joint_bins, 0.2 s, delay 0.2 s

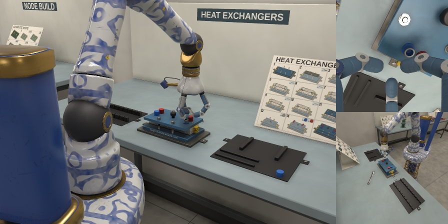R joints 2 22 -27 109 13 51 -13, 447 -173 98, 0 0 -100, 92 -38 0, 26, tips 0 -21 133, 18 10 132, -18 10 133. Torso joints 504. Base. Camera -546 -354 496, 91 24 -35, 25 -97 -1

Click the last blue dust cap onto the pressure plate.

154 133 126 123 131 128 99 47 128 128 128 128 128 128 128 128 128 128 128 128 128
